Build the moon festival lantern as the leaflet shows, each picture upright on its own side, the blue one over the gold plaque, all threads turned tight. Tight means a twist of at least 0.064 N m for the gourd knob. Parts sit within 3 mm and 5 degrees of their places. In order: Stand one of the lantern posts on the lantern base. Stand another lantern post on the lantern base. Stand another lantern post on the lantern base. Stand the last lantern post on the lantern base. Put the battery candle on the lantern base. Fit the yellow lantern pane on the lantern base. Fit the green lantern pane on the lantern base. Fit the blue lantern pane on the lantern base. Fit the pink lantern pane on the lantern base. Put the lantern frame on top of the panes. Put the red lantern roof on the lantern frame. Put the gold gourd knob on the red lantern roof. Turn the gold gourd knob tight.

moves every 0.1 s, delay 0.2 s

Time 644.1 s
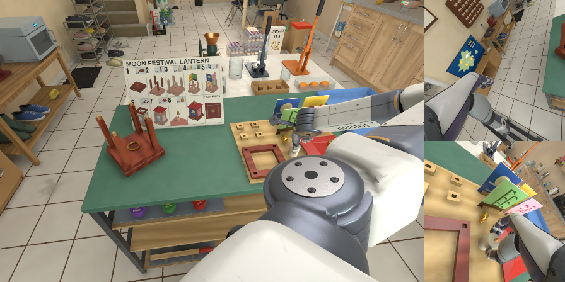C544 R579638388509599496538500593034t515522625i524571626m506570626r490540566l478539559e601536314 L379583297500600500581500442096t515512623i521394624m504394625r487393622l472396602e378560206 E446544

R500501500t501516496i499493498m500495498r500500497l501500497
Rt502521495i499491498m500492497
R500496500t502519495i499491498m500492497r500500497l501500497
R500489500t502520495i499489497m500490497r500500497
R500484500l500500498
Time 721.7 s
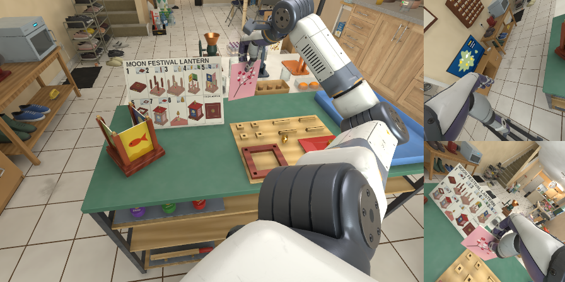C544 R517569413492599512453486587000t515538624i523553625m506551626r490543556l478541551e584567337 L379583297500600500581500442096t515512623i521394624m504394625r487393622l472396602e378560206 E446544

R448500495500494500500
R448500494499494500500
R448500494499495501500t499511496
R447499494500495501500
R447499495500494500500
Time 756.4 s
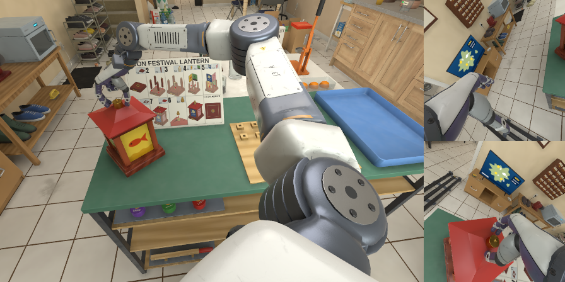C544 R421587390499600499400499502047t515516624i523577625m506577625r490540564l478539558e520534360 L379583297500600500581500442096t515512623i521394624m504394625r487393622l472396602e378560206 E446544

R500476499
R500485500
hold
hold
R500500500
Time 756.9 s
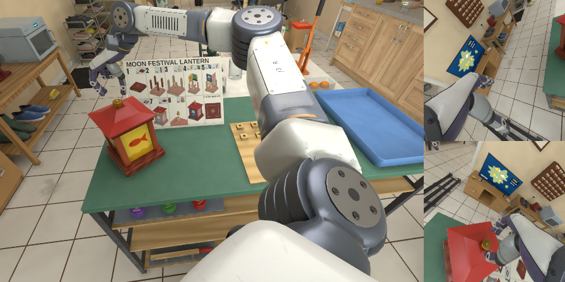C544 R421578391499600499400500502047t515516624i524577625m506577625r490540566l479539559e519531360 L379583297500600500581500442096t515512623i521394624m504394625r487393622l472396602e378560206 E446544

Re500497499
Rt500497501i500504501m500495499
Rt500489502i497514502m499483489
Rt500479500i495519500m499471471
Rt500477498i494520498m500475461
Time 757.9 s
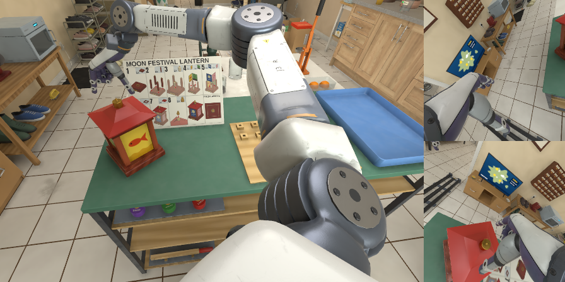C544 R421578390499600499400499502071t515488623i515604624m506543576r490540566l479539559e519530360 L379583297500600500581500442096t515512623i521394624m504394625r487393622l472396602e378560206 E446544

R504500501t500512501i500488501
R510500501
R522500502502501500500t500514500i500487500
R536500504503503500500t500512500i500489500
R546499505504503500500t500514500i500488500
R551499505504503500500t500514500i500488500e549505496
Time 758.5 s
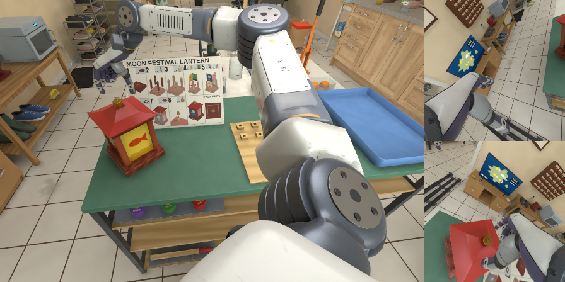C544 R427578391500600501400500503049t515503624i515589625m506544575r490540566l479539559e529531360 L379583297500600500581500442096t515512623i521394624m504394625r487393622l472396602e378560206 E446544

R553500505504504500500t500512500i500490500e551508493
R552500505504504499500t500504500i500496500m500500499e548513491
R552501505504503499500i500497500e546519489
R551500505504503499500i500499500e543521487
R551500505504504499500t501506499i501491498m500500499r500500499l500500499
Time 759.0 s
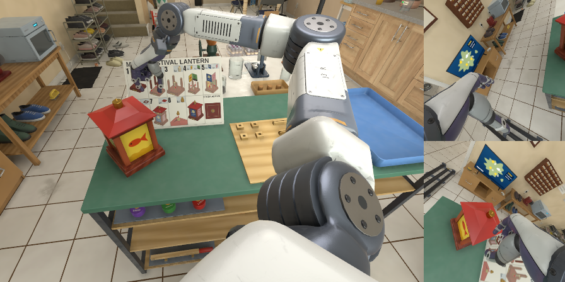C544 R458578395500600510401499511026t515518624i515574626m506544574r490540566l479539559e556537356 L379583297500600500581500442096t515512623i521394624m504394625r487393622l472396602e378560206 E446544

R551500505504504499500t500503500i500499500m500500501r500500501l500499500
R552500505504504498500t500506499i500494499m501500500r500500499l500500499
R552500505504503498500t499499501i499503501m500500501r500500501l500500501
R552500506504503499500
R551500506504504499500e522530480
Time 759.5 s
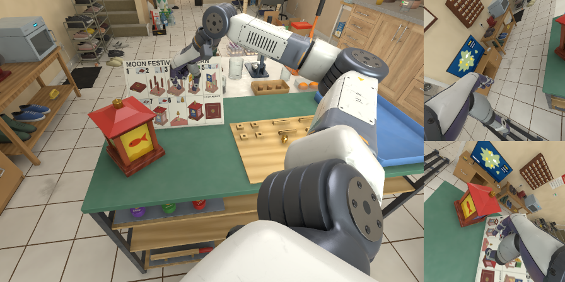C544 R486578397502598518402499518019t515523624i515569625m507543574r490540566l479539559e575552346 L379583297500600500581500442096t515512623i521394624m504394625r487393622l472396602e378560206 E446544

R552501505504504498500
R551504505504503498500
R550510505504503498500
R548519505504504498500
R546527505504504498500e515528472
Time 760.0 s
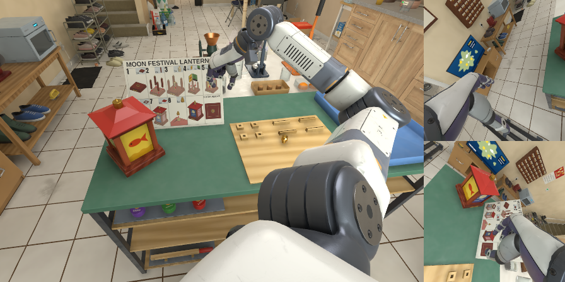C544 R511579400505597524403499523022t515521625i515572626m506543574r490540567l479539560e587567334 L379583297500600500581500442096t515512623i521394624m504394625r487393622l472396602e378560206 E446544

R543532504503503499500
R541534504503503499500
R541535504503503498500
R541535504503503498500e507519474
R540534504503503499500e505519476
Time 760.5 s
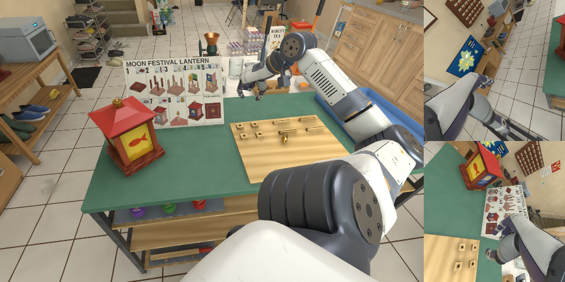C544 R535595403509595530404500530022t515521625i515572626m506543574r490540567l479539560e594580318 L379583297500600500581500442096t515512623i521394624m504394625r487393622l472396602e378560206 E446544

R541535505504503499500e504517476
R541535505504503498500e503515478
R541535504503503498500e501514481
R540535504503503499500e500513484
R538535504503503499500e499512486
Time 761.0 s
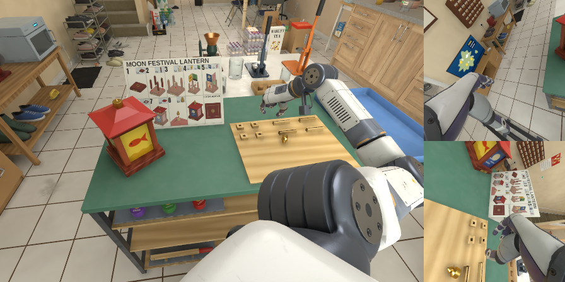C544 R557614405513593535406500535022t515521625i515572626m506543574r490540567l479539560e596589306 L379583297500600500581500442096t515512623i521394624m504394625r487393622l472396602e378560206 E446544

R534536503503502498500e497512489
R525532502
R513522501501501499500
R505512501
R501505500
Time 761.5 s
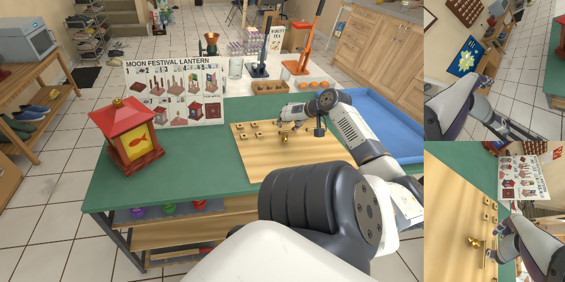C544 R575632407517591539408501538022t515521625i515572626m506543574r490540567l479539560e594594302 L379583297500600500581500442096t515512623i521394624m504394625r487393622l472396602e378560206 E446544

hold
hold
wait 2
R500505500
R500511500
R500519501501500501500
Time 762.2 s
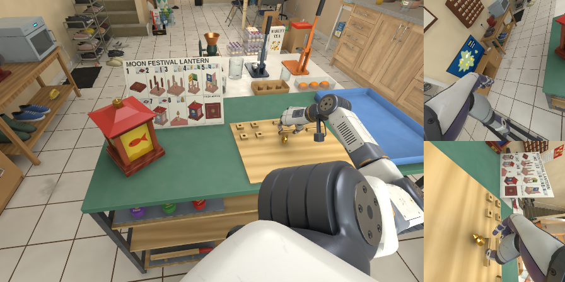C544 R575634407517591539408501539022t515521625i515572626m506543574r490540567l479539560e594595301 L379583297500600500581500442096t515512623i521394624m504394625r487393622l472396602e378560206 E446544

R499524501
R499522500
R500514500
R500506500
hold
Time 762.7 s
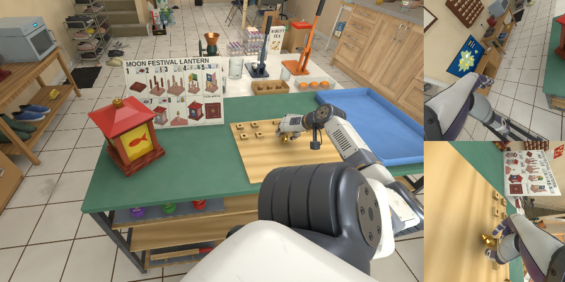C544 R575644407516590539408500539022t515521625i515572626m506543574r490540567l479539560e592598301 L379583297500600500581500442096t515512623i521394624m504394625r487393622l472396602e378560206 E446544

hold
Rt500508500i500493500
Rt500504499i500496499r500500499
Rt501511498i501490498m500500499r500500498l500500498
Rt500505500i500495500m500501500r500500499l500500499
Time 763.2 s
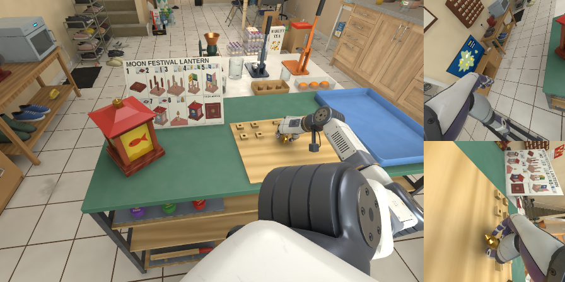C544 R575645407516590540408500539016t515525625i515568625m506543574r490540566l479539560e592598301 L379583297500600500581500442096t515512623i521394624m504394625r487393622l472396602e378560206 E446544

Rt500499501i500500501m500500501
Rt501505499i501495499m500500499
R500501500t501514496i502487496m500500497r500500497l501501498
Rt502520493i503482493m500500497
R500499500t502518494m500500497r500500497l501501497
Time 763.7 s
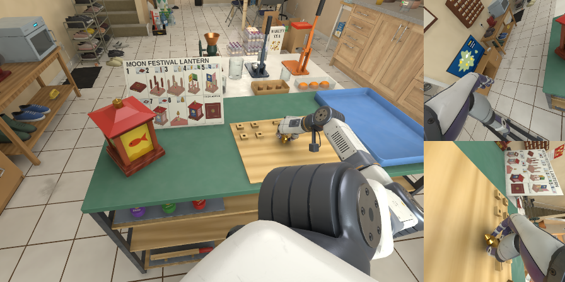C544 R575645407516590540408500539011t515529624i516565625m506544573r490540565l479539558e592598301 L379583297500600500581500442096t515512623i521394624m504394625r487393622l472396602e378560206 E446544

R500493500t503520493i503480493m500500497r500500497e500500500
R500486500t502517495i502483495m500500497l500500498e501498500
R500482500t501510498i500489498m500500497r500500497l500500498
R500483500t501509498i500490498m500500497l500500498
R500489500t501512497i501488496m500500497r500501497l500501498
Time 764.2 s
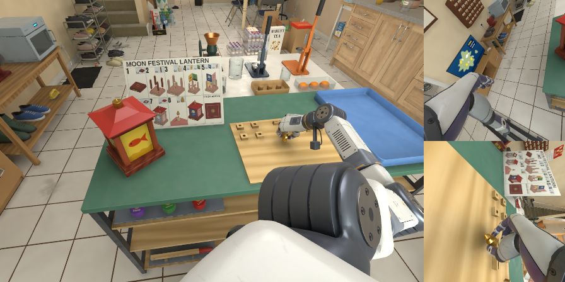C544 R575639407516590540408500539010t515529624i515564625m506544567r490540559l479540554e592597301 L379583297500600500581500442096t515512623i521394624m504394625r487393622l472396602e378560206 E446544

Rt502515496i502486495m500500497l500501498
Rt502517495i502484495l500501498
Rt502519494i503483494m500501498r499501499
R499499500499500501500t502521493i503481493
R493495499498501501500r500501499
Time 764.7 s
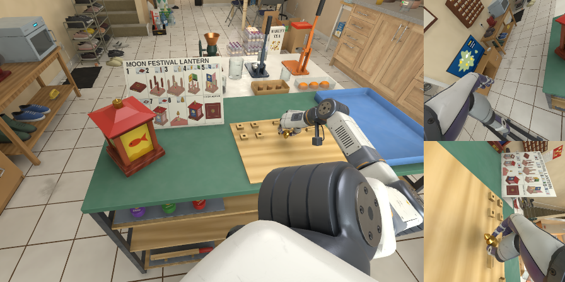C544 R575637407516590539408500539010t515530624i515564625m506544563r490541557l478541551e593596301 L379583297500600500581500442096t515512623i521394624m504394625r487393622l472396602e378560206 E446544

R484489499496502502500r500502499
R472481498492503503500
R461474498488504505500
R455471498487505506500e498488523
R455470497487505507500
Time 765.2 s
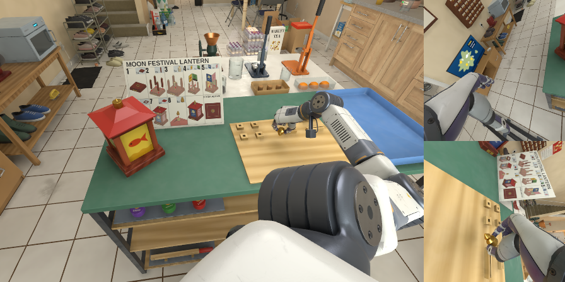C544 R561628406512596526410500544010t515530624i515564625m506545563r490543556l478542551e594592306 L379583297500600500581500442096t515512623i521394624m504394625r487393622l472396602e378560206 E446544

R455469497487505507500
R454469497487505507500
R455470497487505507500e491486527
R455470497487505508500e489487526
R455470497487505508500e489484526
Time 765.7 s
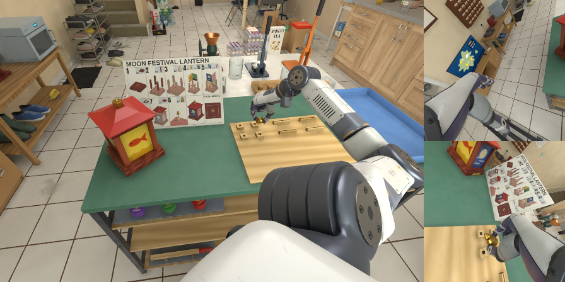C544 R539614404502600504414500551010t515530624i515564625m506545563r490543556l478542551e591584320 L379583297500600500581500442096t515512623i521394624m504394625r487393622l472396602e378560206 E446544

R455471497488505508500e489483525
R455471497488505509500e488483524
R454470497488505509500e487480524
R455470497488505509500
R456470497488505509500e490471520
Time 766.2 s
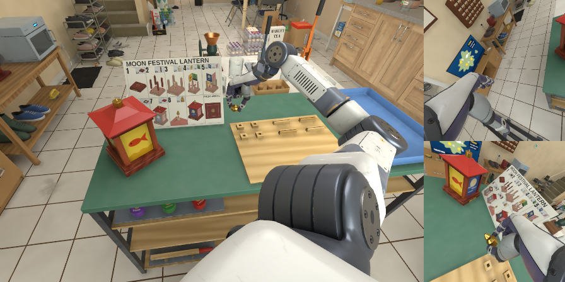C544 R513598401486597481419500559010t515530624i515564625m506545563r490543556l478542551e585574333 L379583297500600500581500442096t515512623i521394624m504394625r487393622l472396602e378560206 E446544

R456471497489505510500e490470518
R454471496489506510500e489467517
R453475496489506510500e488466516
R452480496488505511500
R450487496488505512500
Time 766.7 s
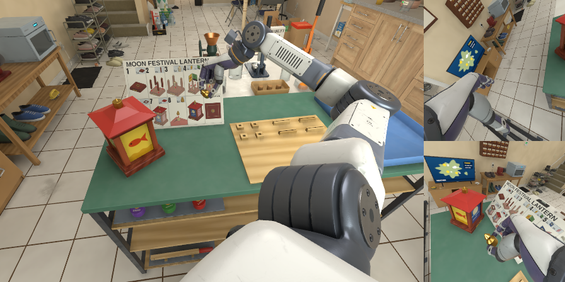C544 R488582399468587464425500567010t515530624i515564625m506545563r490543556l478542551e579557343 L379583297500600500581500442096t515512623i521394624m504394625r487393622l472396602e378560206 E446544

R450495496488506512500
R449500496489507512500
R449501495489507513500
R449502495489506513500e476491514
R449503495489506513500e473496514
